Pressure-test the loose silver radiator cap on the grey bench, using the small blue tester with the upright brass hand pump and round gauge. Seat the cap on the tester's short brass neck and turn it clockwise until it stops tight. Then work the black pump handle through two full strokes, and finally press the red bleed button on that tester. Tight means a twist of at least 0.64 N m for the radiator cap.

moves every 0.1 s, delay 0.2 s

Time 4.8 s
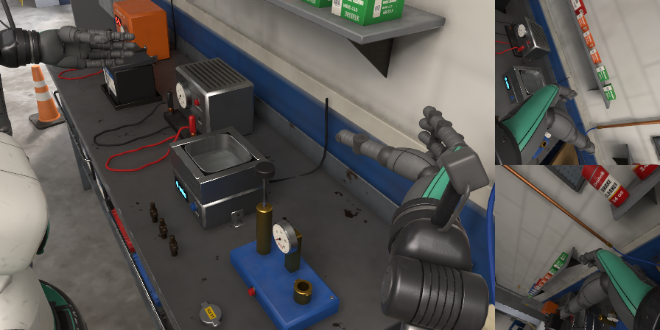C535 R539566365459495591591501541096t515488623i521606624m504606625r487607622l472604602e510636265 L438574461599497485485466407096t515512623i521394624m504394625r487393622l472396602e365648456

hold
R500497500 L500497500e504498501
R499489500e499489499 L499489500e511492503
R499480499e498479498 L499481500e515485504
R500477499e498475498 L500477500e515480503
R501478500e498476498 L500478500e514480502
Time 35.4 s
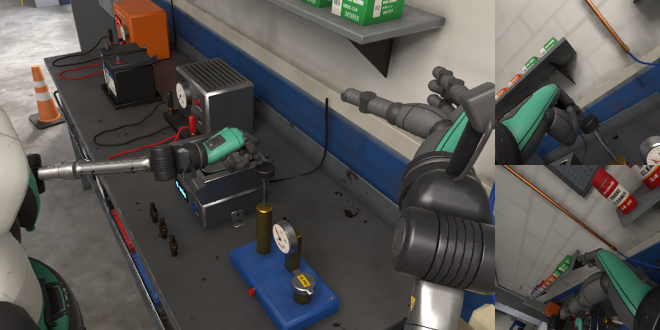C535 R540554365459495591591501541096t515488623i521606624m504606625r487607622l472604602e509623264 L503649468565568535440573467000t521456580i518453624m506457574r490460566l478461560e373646453

L481539470501502499500e479520477
L486545472500502498500e483528470
L490549475e487531466
L493550478501501499500e491530463
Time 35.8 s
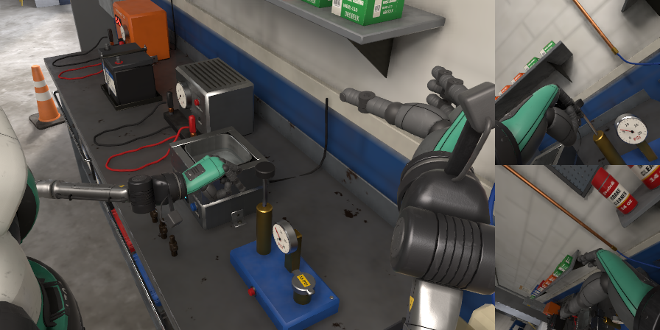C535 R539554365459495591591501541096t515488623i521606624m504606625r487607622l472604602e509623264 L494659457566567535441575469000t521456580i518453624m506457574r490460566l478461560e362651446

L496552480501501499500e494530460
L498553482501501499500e497528458
L499554484501502498500e501525460
L499555486e505519468
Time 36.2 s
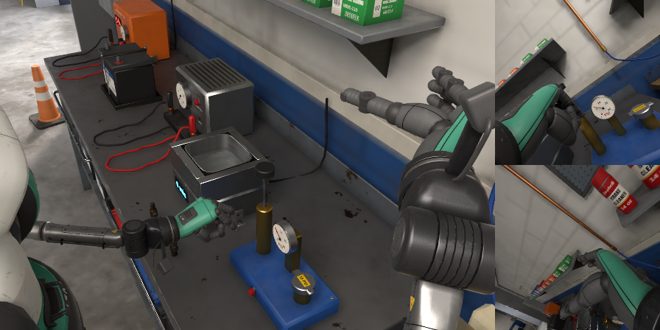C535 R539554365459495591591501541096t515488623i521606624m504606625r487607622l472604602e509623264 L490683445568565534442576471000t521456580i518453624m506457574r490460566l478461560e358664430

L500556488500501499500e510513483
L502553491501502499500
L503548494501502499500
L502540497500501499500
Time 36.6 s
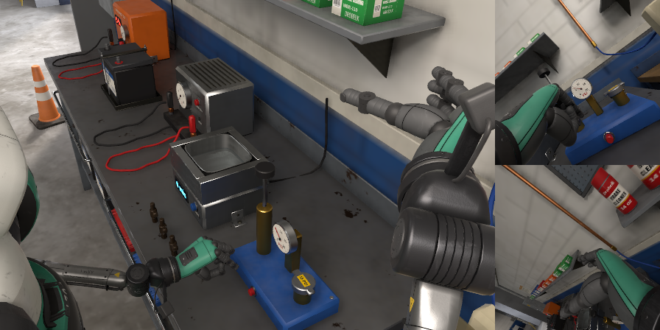C535 R539554365460495591591501541096t515488623i521606624m504606625r487607622l472604602e509623264 L490706439570563533443578473000t521456580i518453624m506457574r490460566l478461560e360672417

L501528498500501499500
L501517499
hold
L500502500
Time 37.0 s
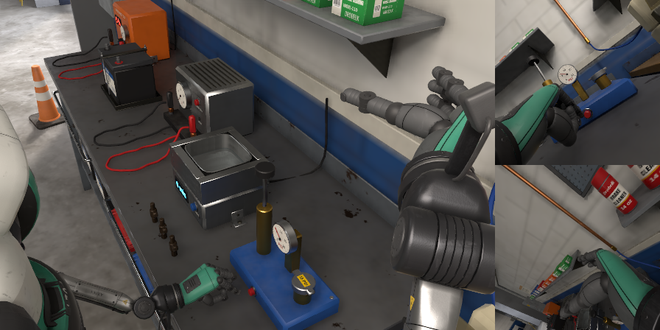C535 R539554365460495591591501541096t515488623i521606624m504606625r487607622l472604602e509623264 L490723437572562532444579475000t521456580i518453624m506457574r490460566l478461560e367674420

hold
hold
hold
L503500501
L506501502
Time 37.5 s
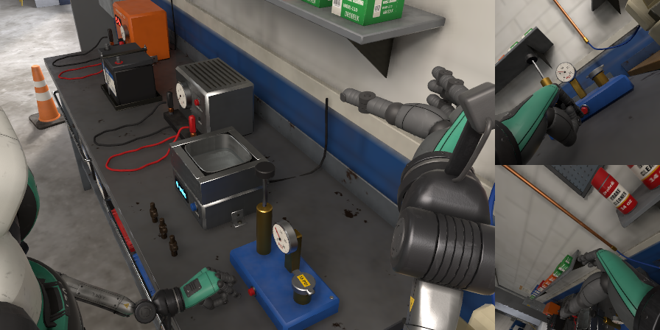C535 R539554365460495591591501541096t515488623i521606624m504606625r487607622l472604602e509623264 L491726437572561532444579476000t521456580i518453624m506457574r490460566l478461560e368674420

L510501504
L512500506
L512500506
L510500505
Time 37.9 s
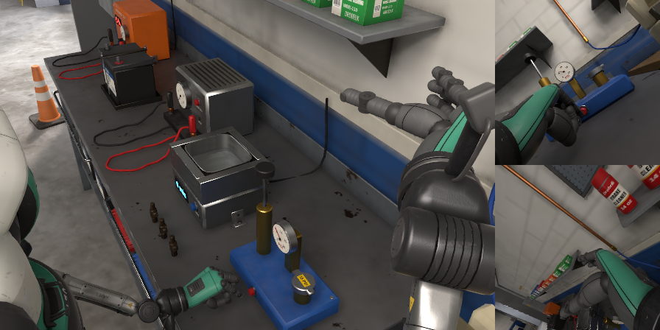C535 R539554365460495591591501541096t515488623i521606624m504606625r487607622l472604602e509623264 L493726438572561532444579476000t521456580i518453624m506457574r490460566l478461560e371675420

L507499503i499499500
L504499503
L502500502i499496501
Li499495502
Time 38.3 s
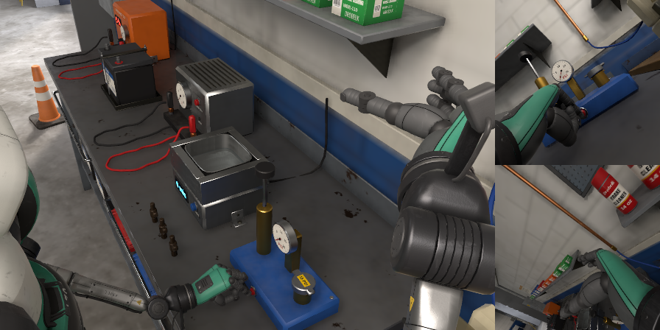C535 R539554365459495591591501541096t515488623i521606624m504606625r487607622l472604602e509623264 L497726440572561531444579476000t521456580i518456623m506457574r490460566l478461560e374676420

Li499494502
hold
hold
Li499495502
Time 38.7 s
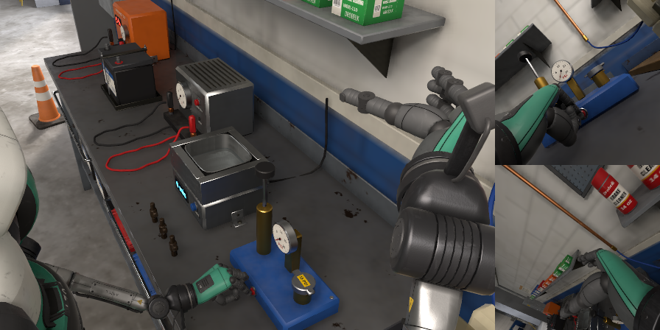C535 R539554365460495591591500541096t515488623i521606624m504606625r487607622l472604602e509623264 L497726440572562531444579475000t521456580i518456623m506457574r490460566l478461560e375676421

L501499501
L496497499500500501500i499494502
L490494495i498491503
L481486490499500502500
L475477487498500503500e465494487
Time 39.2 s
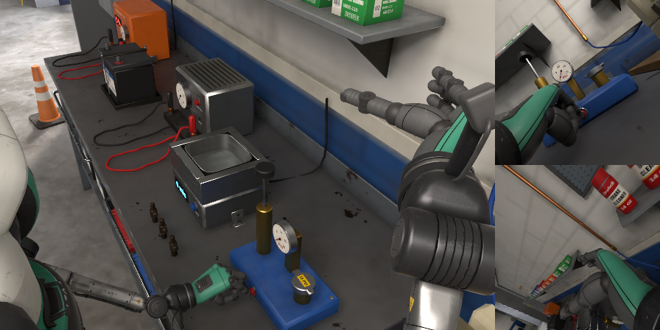C535 R539554365460495591591501541096t515488623i521606624m504606625r487607622l472604602e509623264 L496725439572562531443578475000t521456580i518454624m506457574r490460566l478461560e374676420

L475468486498500504500i500502500e463492483
L478462488499500504500i501504499e467491483
L484458491499500504500i501504499e473490488
L489460494499500504500e480489499
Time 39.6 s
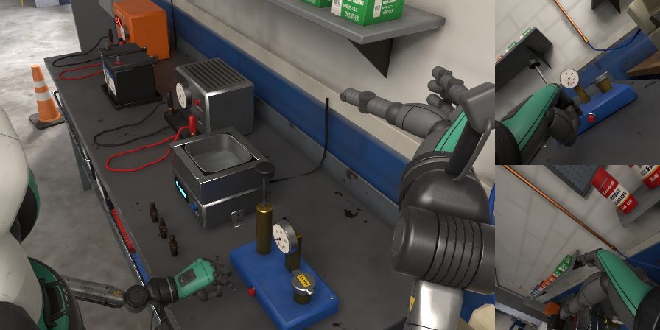C535 R539554365459495591591501541096t515488623i521606624m504606625r487607622l472604602e509623264 L488717434569566530439575473000t521456580i516448626m506457574r490460566l478461560e361673416

L493469496499500503500e488489509
L496481498
L499491499
hold
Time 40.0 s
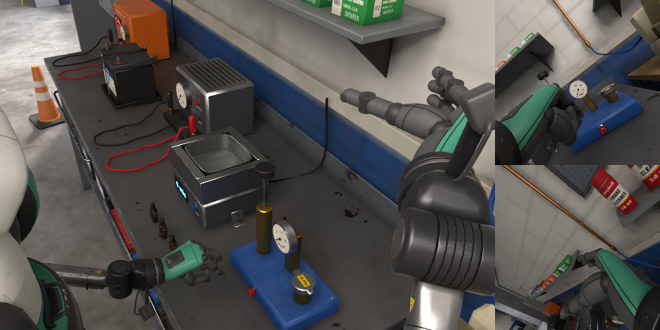C535 R539554365460495591591501541096t515488623i521606624m504606625r487607622l472604602e509623264 L482700431565571528435571472000t521456580i517452625m506457574r490460566l478461560e351668415

hold
hold
hold
Lt500500508i499492502m500500504r500500501
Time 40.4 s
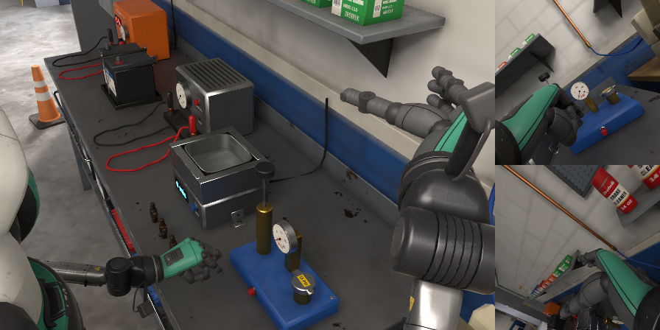C535 R539554365459495591591501541096t515488623i521606624m504606625r487607622l472604602e509623264 L482699431565571528435571472000t521456580i517452625m506457574r490460566l478461560e351667416

Lt498507528i499473505m499497521r500502513l501502505
Lt496531542i501459503m498476542r499493537l501500526
Lt495554534i504451498m498445545r498456553l497475546
Lt496549517m499447530r498438542l493440539
Lt499528502i503479495m500461510r499447519l492439519
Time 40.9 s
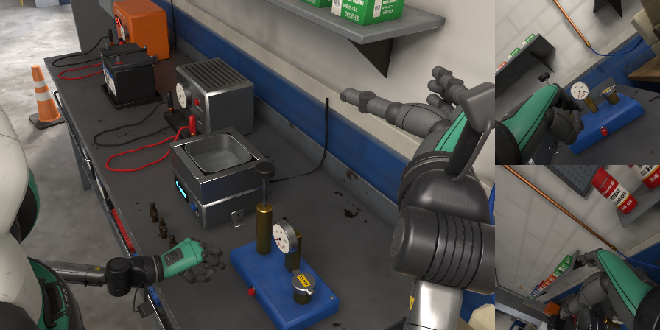C535 R539554365459495591591501541096t515488623i521606624m504606625r487607622l472604602e509623264 L482699431565570528435571472005t519462607i517430629m505454596r490462581l479464567e351667416

Lt499511498m500482500r500475502l498458497
Lr500487498l500484494
Ll501493496
Lt500501500
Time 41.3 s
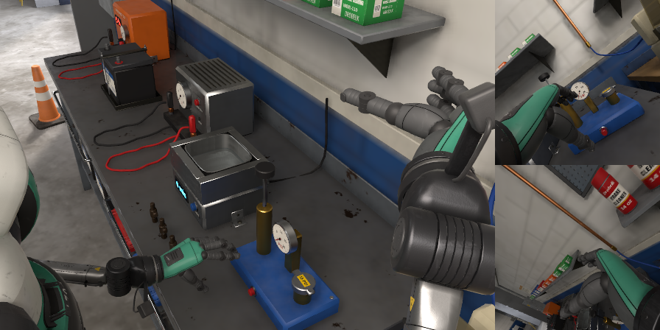C535 R539554365459495591591501541096t515488623i521606624m504606625r487607622l472604602e509623264 L482699431565570528435571472096t516510624i521398625m504398626r488402623l471403606e351667416

hold
hold
Lr500499500
hold
